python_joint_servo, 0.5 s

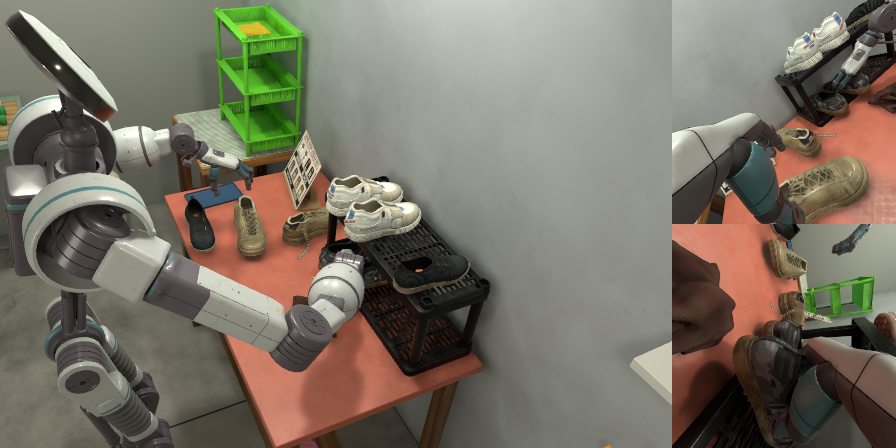R joints 63 28 -82 75 62 -19 -58, 808 15 94, 70 3 -71, -4 100 0, 54, tips 22 20 153, 30 93 154, 5 96 155. L joints -12 52 17 118 56 -52 -2, 519 470 224, 18 -4 -98, -95 24 -18, 92, tips 22 -2 153, 30 -114 155, 6 -114 154. Torso joints 561. Base. Camera -20 -1189 1399, 40 69 -61, 88 -46 7
right.servo_j([1.107, 0.485, -1.428, 1.314, 1.076, -0.328, -1.018])
right.gripper.move(0.054)
right.move_thumb(0.022, 0.020, 0.153)
right.move_index(0.030, 0.093, 0.154)
right.move_middle(0.005, 0.096, 0.155)
left.servo_j([-0.218, 0.906, 0.294, 2.062, 0.982, -0.900, -0.040])
left.gripper.move(0.092)
left.move_thumb(0.022, -0.002, 0.153)
left.move_index(0.030, -0.114, 0.155)
left.move_middle(0.006, -0.114, 0.154)
torso.move(0.561)
base.move(0.000, 0.000, 0.000)

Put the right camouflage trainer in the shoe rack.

right.servo_j([1.142, 0.442, -1.502, 1.202, 1.261, -0.258, -1.180])
right.gripper.move(0.088)
right.move_thumb(0.022, -0.001, 0.154)
right.move_index(0.030, 0.118, 0.155)
right.move_middle(0.005, 0.119, 0.155)
left.servo_j([-0.217, 0.906, 0.292, 2.060, 0.984, -0.899, -0.042])
left.move_thumb(0.022, -0.001, 0.153)
